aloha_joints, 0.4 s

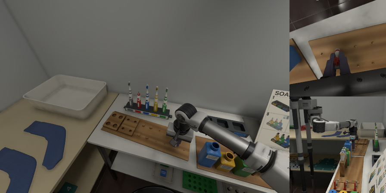R joints 78 89 -95 131 -94 86 -117, 591 -79 849, 0 0 -100, 17 99 0, 10. Torso joints 626. Base. Camera 253 16 1426, 75 15 -65, 19 -98 0
[1.370, 1.556, -1.666, 2.292, -1.645, 1.506, -2.050, 0.09, 0.626, 0.000, 0.000, 0.000]

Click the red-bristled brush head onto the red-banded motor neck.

[1.344, 1.585, -1.607, 2.284, -1.584, 1.531, -2.036, 0.00, 0.626, 0.000, 0.000, 0.000]
